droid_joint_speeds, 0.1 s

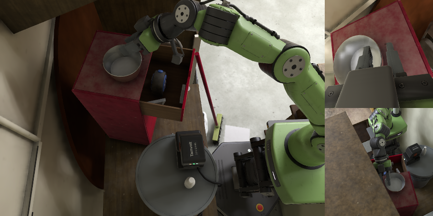R joints 37 47 55 36 47 37 -40, 623 -252 522, 76 -16 -63, -35 -92 -19, 30. Torso joints 378. Camera 522 189 1063, 1 -41 -91, -100 3 -2

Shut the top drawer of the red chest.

[0.14, -0.09, 0.21, 0.21, 0.08, -0.11, 0.00, 0.68, 0.000]
